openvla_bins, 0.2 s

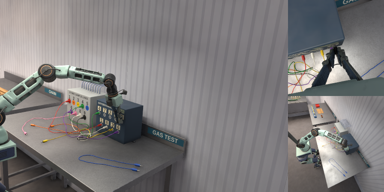R -161 151 1684, 14 86 49, 75 23 -63, 12. Base. Camera 741, 8 -97 -24

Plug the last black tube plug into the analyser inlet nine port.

132 127 133 128 128 128 0 128 128 128
